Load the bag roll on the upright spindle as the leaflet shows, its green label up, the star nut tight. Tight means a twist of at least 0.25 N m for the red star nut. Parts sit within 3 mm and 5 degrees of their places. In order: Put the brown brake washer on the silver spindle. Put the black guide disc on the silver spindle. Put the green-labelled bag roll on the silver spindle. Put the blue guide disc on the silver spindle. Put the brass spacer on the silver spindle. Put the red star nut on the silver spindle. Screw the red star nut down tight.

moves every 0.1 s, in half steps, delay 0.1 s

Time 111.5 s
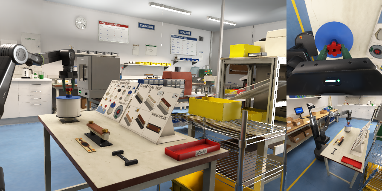C507 R377541608500600501591499540043e338488523

R501498491500610500500
R501498489501612502500
R499498490501612502500
R499498490499610503500
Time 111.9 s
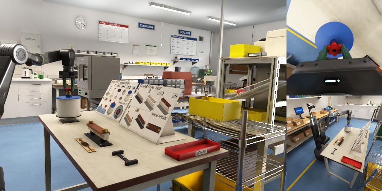C507 R378542608501600501591499459043e338488523

R499498490499610503500
R497498491501610502500
R497498491501610504500
R497498492501610504500
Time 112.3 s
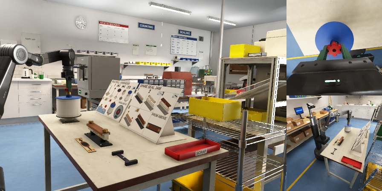C507 R378542608501600500532500405043e338488523

R497498492501612502500
R497498492501612502500
R496498493503610501500
R496498495503610501500
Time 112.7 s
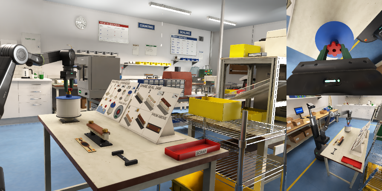C507 R378542607501600500451500413043e338489523

R496498495503610501500
R496498495503608501500
R499498496503602501500
R499498496503588501500
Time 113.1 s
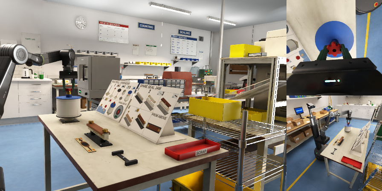C507 R378542607501600500403501474043e338488523

R499498496503552501500
R499498496500518500500
R499498496500504500500
hold
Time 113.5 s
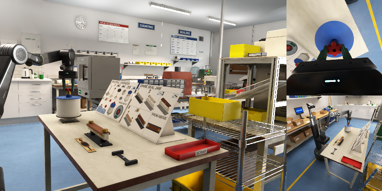C507 R377542607501600500400501497043e338488523

R499498496500500500516
hold
R499498496500498500500
hold
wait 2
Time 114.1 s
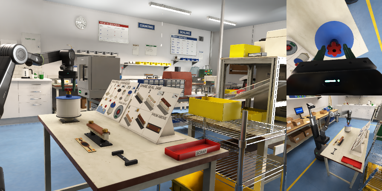C507 R377542607501600500400501496059e338488523

R499498498500494500500
R499498498500462500500
R499498498500428500500
R499498498500408500500
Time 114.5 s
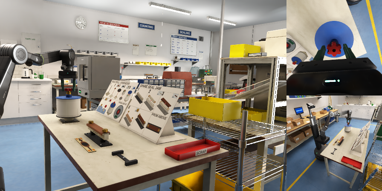C507 R377542607500600500403500476059e338488523

R501498496500398500500
R501498496500392500500
R499498498500392500500
R499498498499392498500
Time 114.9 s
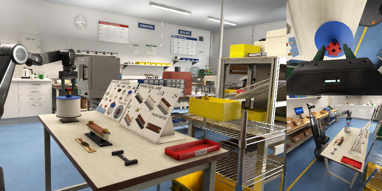C507 R377542607500600500448500415059e338488523

R499498498499392498500
R499496496500392500500
R499498496500392500500
R499498498500392500500
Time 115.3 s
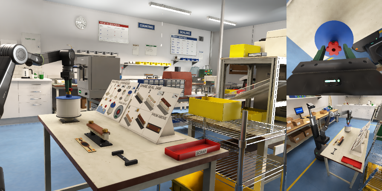C507 R377542607500600500527500404059e338488523

R499498498500392500500
R501498497499392498500
R501498496499392498500
R499498496500392500500
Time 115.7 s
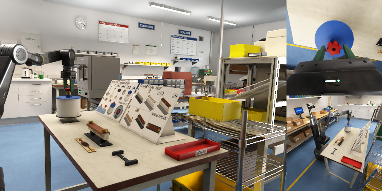C507 R378542607501600500589500455059e338488523

R499498498500392500500
R499498498499392498500
R499498498499392498500
R499498496500392500500
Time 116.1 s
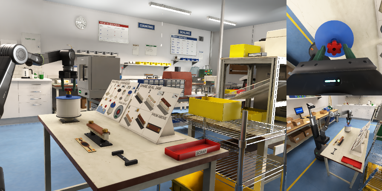C507 R377542607501600500594499535059e338488523

R499498496500392500500
R499498498499392498500
R499498498499392498500
R499498498500392500500
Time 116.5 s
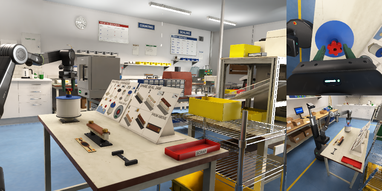C507 R377542607501600500537500593059e338488523

R501498496500394500500
R501498496500400500500
R499498498500414500460
R499498498502448499460
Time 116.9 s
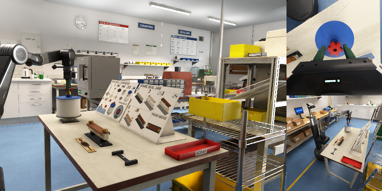C507 R377542607500600500461500592059e338489523

R499498498502482499460
R499498496500498500460
R500498494500506500490
R500498494500534500490
